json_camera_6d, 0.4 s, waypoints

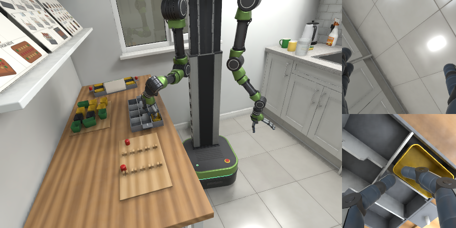R -128 3 1200, 9 81 57, 83 26 -49, 20, tips 0 -13 145, 12 12 145, -12 37 147. L 715 119 1465, 52 82 23, -70 26 66, 126, tips 0 75 145, 12 -74 147, -12 -74 147. Base. Camera 1539, -10 -84 -53
{"right": {"position": [-0.128, 0.003, 1.200], "rotation": [0.548, -0.519, 0.656, 0.832, 0.257, -0.491], "gripper": 0.020, "thumb": [0.000, -0.013, 0.145], "index": [0.012, 0.012, 0.145], "middle": [-0.012, 0.037, 0.147]}, "left": {"position": [0.715, 0.119, 1.465], "rotation": [-0.488, 0.504, -0.712, -0.700, 0.261, 0.665], "gripper": 0.126, "thumb": [0.000, 0.075, 0.145], "index": [0.012, -0.074, 0.147], "middle": [-0.012, -0.074, 0.147]}, "base": [0.000, 0.000, 0.000]}

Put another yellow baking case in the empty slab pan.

{"right": {"position": [-0.171, -0.045, 1.202], "rotation": [0.548, -0.519, 0.656, 0.832, 0.257, -0.491], "gripper": 0.022, "thumb": [0.000, -0.014, 0.146], "index": [0.012, 0.012, 0.146], "middle": [-0.012, 0.037, 0.147]}, "left": {"position": [0.715, 0.119, 1.465], "rotation": [-0.488, 0.505, -0.712, -0.700, 0.261, 0.665], "gripper": 0.126, "thumb": [0.000, 0.075, 0.145], "index": [0.012, -0.074, 0.147], "middle": [-0.012, -0.074, 0.147]}, "base": [0.000, 0.000, 0.000]}
